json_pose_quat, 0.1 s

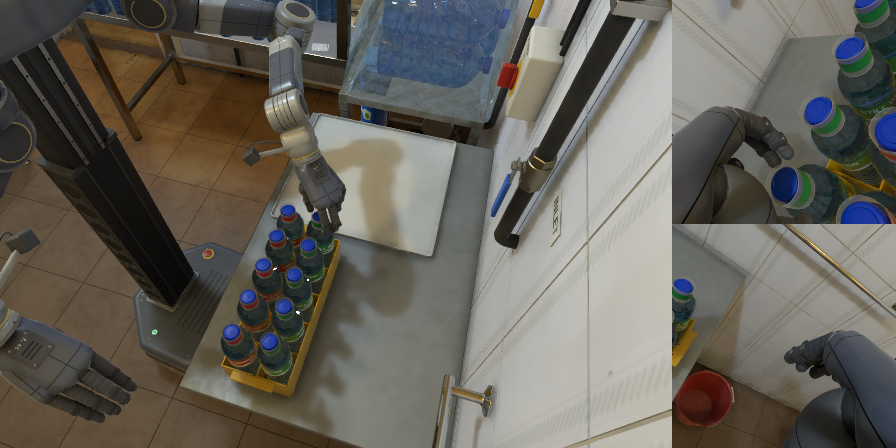R 400 -430 358, 0 0 -100, 100 0 0, 96, tips 15 -12 123, 21 106 124, 4 106 125, -13 107 122, -28 104 102. L 531 29 210, 0 0 -100, -86 51 0, 49, tips 15 -15 124, 23 -79 125, 7 -79 126, -10 -41 64, -22 -39 58. Base. Camera 790 -457 995, -23 51 -83, 92 40 -1
{"right": {"position": [0.400, -0.430, 0.358], "rotation": [0.002, -0.707, -0.707, 0.000], "gripper": 0.096, "thumb": [0.015, -0.012, 0.123], "index": [0.021, 0.106, 0.124], "middle": [0.004, 0.106, 0.125], "ring": [-0.013, 0.107, 0.122], "little": [-0.028, 0.104, 0.102]}, "left": {"position": [0.531, 0.029, 0.210], "rotation": [0.000, -0.493, 0.870, 0.000], "gripper": 0.049, "thumb": [0.015, -0.015, 0.124], "index": [0.023, -0.079, 0.125], "middle": [0.007, -0.079, 0.126], "ring": [-0.010, -0.041, 0.064], "little": [-0.022, -0.039, 0.058]}, "base": [0.000, 0.000, 0.000]}

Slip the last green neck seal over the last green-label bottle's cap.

{"right": {"position": [0.400, -0.431, 0.357], "rotation": [0.001, -0.707, -0.707, 0.000]}, "left": {"position": [0.530, 0.029, 0.217], "gripper": 0.050, "middle": [0.007, -0.080, 0.125], "ring": [-0.010, -0.041, 0.065], "little": [-0.022, -0.039, 0.059]}}
